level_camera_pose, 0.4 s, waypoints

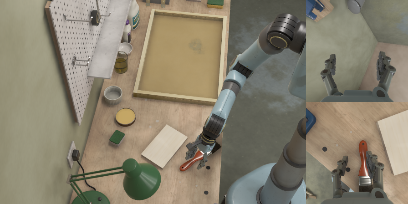R 177 1632 898, -30 93 -22, -59 0 81, 52. L 613 1449 383, -77 50 -40, 61 37 -70, 104. Camera 1684, 0 80 60, 100 0 0
R544908475470593478441500581052 L653862346423550460561537430104

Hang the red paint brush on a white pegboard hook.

R543908480471593477439500580052
